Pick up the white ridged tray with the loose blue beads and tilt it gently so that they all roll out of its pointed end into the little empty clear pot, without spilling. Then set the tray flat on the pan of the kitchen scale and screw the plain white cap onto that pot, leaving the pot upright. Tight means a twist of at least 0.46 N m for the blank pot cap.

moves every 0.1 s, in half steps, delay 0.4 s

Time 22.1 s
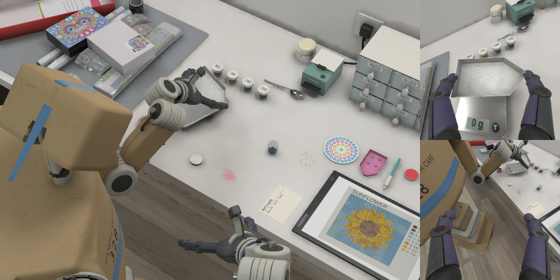C550 R509798437462563568590509542126t500426646i500574647e514776344 L503851590550559564568519429125t500571647i500430647e445848512

L493536501
L497520497
L499508498
L500502500
hold
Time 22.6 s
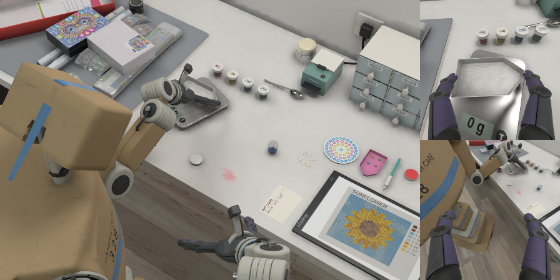C550 R508798437462563568590509542126t500426646i500574647e514776344 L496865598543566562582500442125t500571647i500430647e442849509

L499498498
hold
hold
hold
Lt500492502i500511503
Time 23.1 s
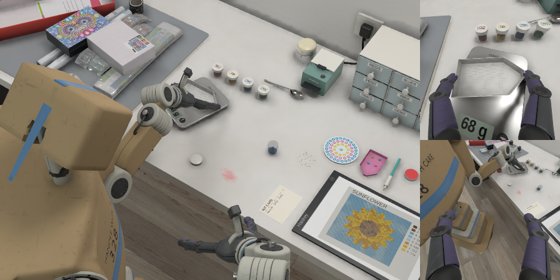C550 R509798437462563568590509542126t500426646i500574647e514776344 L496868597544565562582501442125t500571647i500430647e441849505

Lt500501500i500500501
Lt500502500i500498500
Lt500504499i500496500
Lt500509496i500491496
Lt500509495i500491496
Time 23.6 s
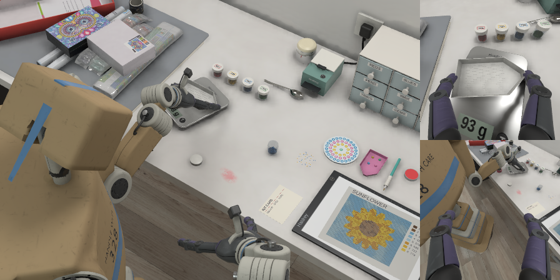C550 R509798437462563568590509542126t500426646i500574647e514776344 L496868597544565562581501442126t500571646i500429646e441849505

Lt500505497i500494497
Li500498499
hold
hold
hold
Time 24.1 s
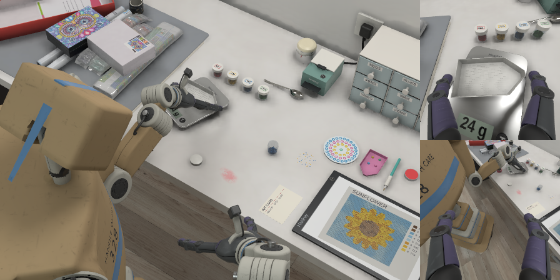C550 R509798437462563568590509542126t500426646i500574647e514776344 L496868597544565562581501442126t500581642i500419643e441849505

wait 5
L498494501
L498486501
L497474500
L497464500
L498462501
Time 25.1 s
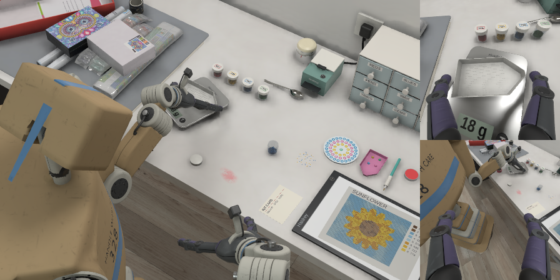C550 R509798437462563568590509542126t500426646i500574647e514776344 L496868597544565562581501442126t500581642i500419643e441849505

L498472501
L500484500
L500492500
hold
L497498500
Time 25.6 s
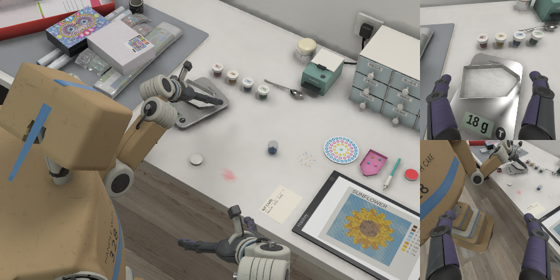C550 R509798437462563568590509542126t500426646i500574647e514776344 L496860597544564563581501442126t500581642i500419643e442849511

hold
Rt500512500i500488500 L502496499503502503500t500486504i500514504
L506492495507504505500
Rt500511499i500489499 L515486490516508510500
Rt500507499i500490499 L528480481529512517500t500498501i500512501
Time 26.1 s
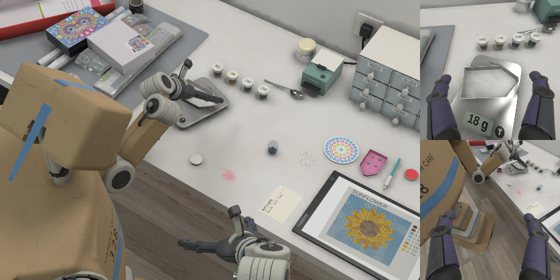C550 R509798437462563568590509542126t500426646i500574647e514776344 L496859597544565562581501442126t500581642i500419643e443849514

R498498504503500500500t500506500i500489500 L540472473540520524500i500512500
R502502511506500500500t500506500i500488500 L549468468544526526500t500499500i500512500
R507508529510500502500t500506500i500488500 L553466464545532521500t500491500i500511500e475508498
R511516552514502504500t500507500i500488500 L556468461544540517500t500489500i500512500e452512515
R516524573520506504500t500507500i500488500 L558470463538548510500t500490500i500512500
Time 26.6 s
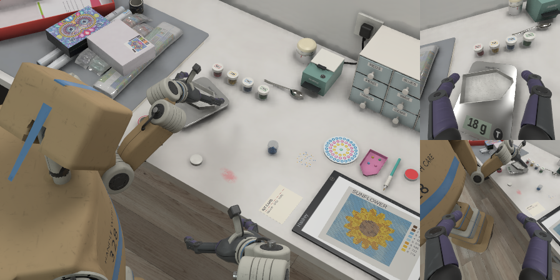C550 R509798437462562568590509542100t500441646i500558646e514776344 L502855594543558569575520437116t500568646i500436647e442849514

R522534589527510506500t500508500i500488500 L556472461530556501500t500492500i500512500
R525542592528514505500t500508500i500488500 L552476462517560493500t500493500i500512500
R524546588528518505500t500508500i500495500 L546482462505564488500t500492500i500512500e393468645
R526552584525522504500t500508500i500495500 L541488462492564488500t500491500i500510500e417444660
R529562581524528503500t500511500 L538496461482566495500t500490500i500505500e458430649
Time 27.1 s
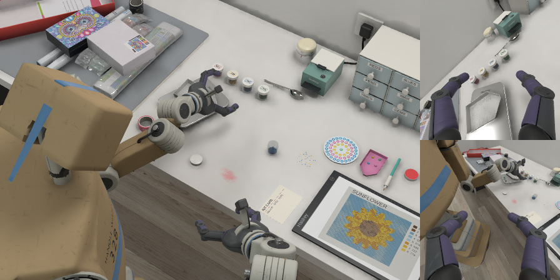C550 R512802451462552577591507541072t500451646i500540647e516783349 L518847585560538570545557431086t500557647i500454647e434851515

R528572574521532503500t500502500i500496499 L535498467474564501500t500491500i500503500e497424630
R525580565520534501500t500509498i500484496 L530494471471562509500t500492500i500502500e529420615
R522586558518538500500t500502500i500498500 L529492472469558519500t500493500i500501500
R517592546517542498500t500511498i500489497 L529490472468552531500t500497499i500507499
R509590535516542497500t500501501i500508502 L526488472473544539500t500496500i500501500
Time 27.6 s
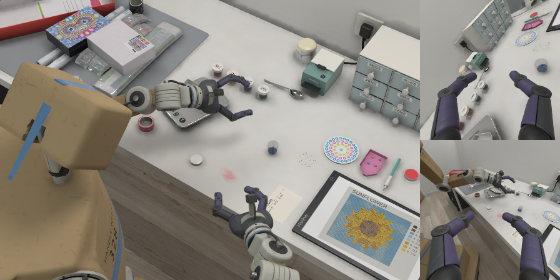C550 R520817475476531592597504525050t500464646i500531647e515803360 L532843574591532526506553415060t500544647i500467647e413842547

R503576519512538495500e432574514 L523486475483534547500t500497499i500503499
R498560507509532495500e443556510 L520484477491526548500t500492499i500508498
R496536501507522496500 L516482478500518545500t500497500i500498500
R495520497503514497500 L513484475506512543500e607416491
R495510497502510499500 L513486473510508542500e593400488
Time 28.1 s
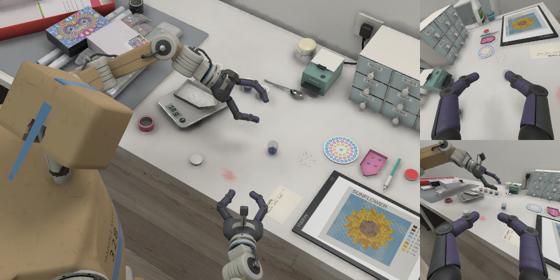C550 R526841489508516598600502491036t500471645i500524645e501828367 L540844564580553473455524414047t500535646i500472646e430821571

L512488474516502542500e581390480
L508486479520498541500e582386466
R499498498 L507488486519496531500e568414459
L503488492514496519500e546444465
L499494496508498509500e524474479
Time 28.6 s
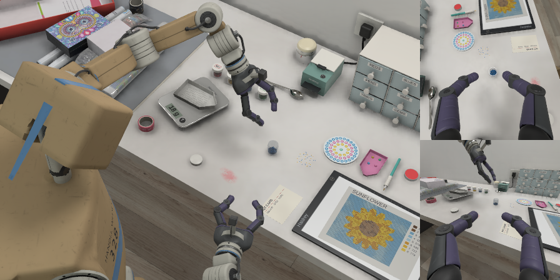C550 R526849490523513596597500477044t500469646i500530647e491837368 L544842558552578465439504421044t500532646i500471646e458798572

hold
hold
hold
hold
hold
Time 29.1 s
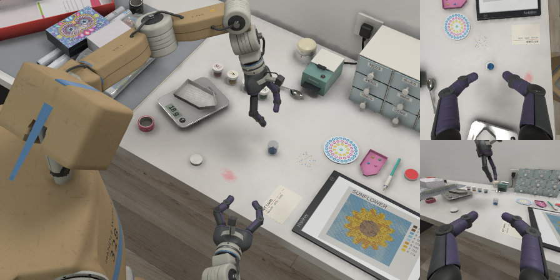C550 R526849490524512596597500476044t500469646i500530647e491838368 L545841556532592477441500419045t500532646i500470646e471779566

R499496496 L498496494
R498494494 L496496493
hold
hold
hold
R499500498e494508505 L497500497
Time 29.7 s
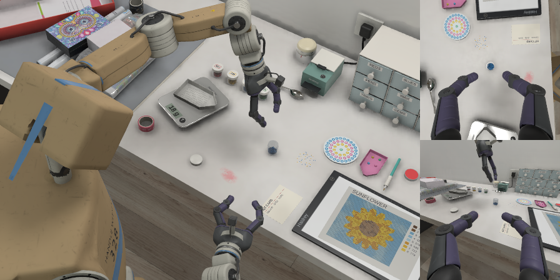C550 R526849490524512596597500476044t500469646i500530647e491838368 L545841555531592477441500419045t500532646i500470646e472779565

R499512498e475534514 L497512497e506512495
R496530498e460560521 L497528497e507528496
R497542497e457570524 L497542497e506542498
R499546498e461566526 L497546497500500500500e506546500
R499544498e469560525 L497544497e504544502
